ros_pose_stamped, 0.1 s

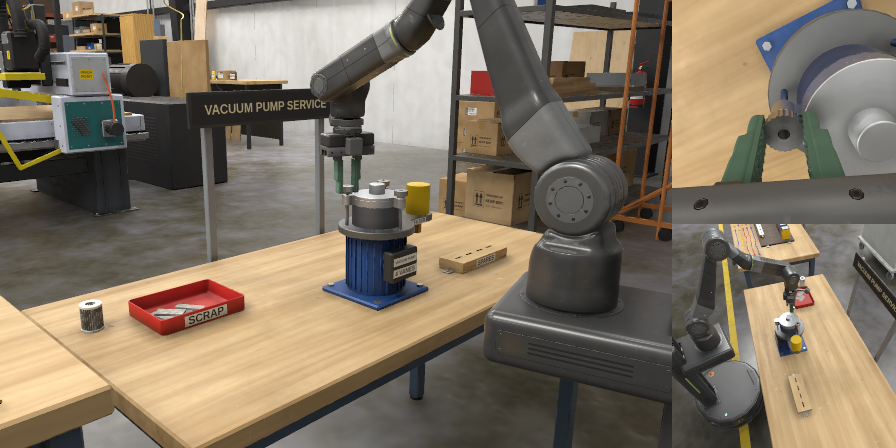R 570 -128 252, 0 0 -100, -58 -82 0, 27. Base. Camera -97 1036 514, 50 -83 -25, -86 -51 0
pose: {position: {x: 0.5696, y: -0.1285, z: 0.2522}, orientation: {x: -0.953, y: 0.303, z: -0.001, w: 0.000}}
gripper: {position: 0.0269}
base: {forward: 0.0000, left: 0.0000, turn_left: 0.000}

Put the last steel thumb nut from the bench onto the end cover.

pose: {position: {x: 0.5704, y: -0.1285, z: 0.2518}, orientation: {x: -0.860, y: 0.510, z: -0.001, w: 0.000}}
gripper: {position: 0.0190}
base: {forward: -0.0001, left: -0.0002, turn_left: 0.000}
